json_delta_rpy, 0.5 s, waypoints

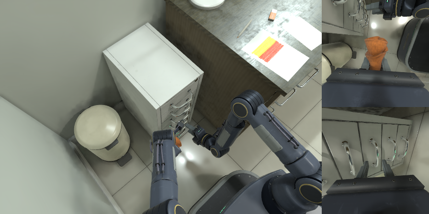R 548 -127 304, 85 2 -52, -52 -5 -85, 40. L 500 61 499, 1 -14 -99, -100 -8 0, 25. Base. Camera 332 225 1456, 33 -25 -91, -65 -76 -2

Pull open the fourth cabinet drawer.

{"right": {"position": {"x": 4.4, "y": -1.0, "z": -15.7}, "rotation": {"roll": 1.9, "pitch": -3.0, "yaw": -3.0}}, "left": {"position": {"x": -1.5, "y": -0.2, "z": -6.3}, "rotation": {"roll": -0.4, "pitch": 0.1, "yaw": -0.8}, "grip": 0.22}, "base": {"forward": -0.2, "left": -0.1, "turn_left": 0.0}}
